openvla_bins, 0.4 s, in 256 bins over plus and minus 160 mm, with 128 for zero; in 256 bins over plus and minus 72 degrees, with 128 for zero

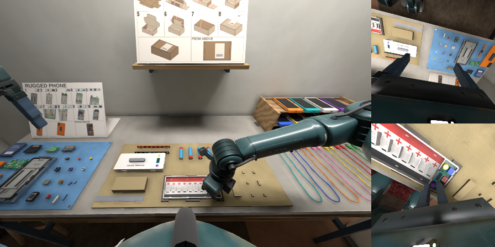R 102 240 438, 0 79 62, 70 -44 56, 17. L -402 -3 289, 0 79 61, -100 0 0, 110. Base. Head 0 38. Camera 496, 0 -79 -61

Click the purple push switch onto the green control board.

128 126 126 128 128 128 0 128 128 128 128 128 128 255 128 128 128 128 128
